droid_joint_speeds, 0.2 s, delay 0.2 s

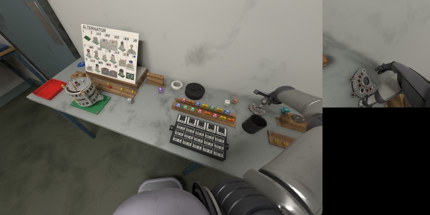R joints 124 64 7 57 -72 -28 42, 475 -634 66, 0 0 -100, 61 -79 0, 76, tips 13 -4 104, 20 84 105, 5 84 105, -9 34 55. Torso joints 810. Base. Head -6 54. Camera 123 -11 613, 58 -5 -81, -10 -100 0

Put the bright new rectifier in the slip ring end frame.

[-0.03, 0.00, 0.02, -0.02, 0.03, 0.00, -0.03, 0.06, 0.000, 0.000, 0.000, 0.000, 0.000, 0.000, 0.000, 0.000, 0.000, 0.000, 0.000, 0.000, 0.000, 0.000, 0.000, 0.00, 0.00, 0.00]
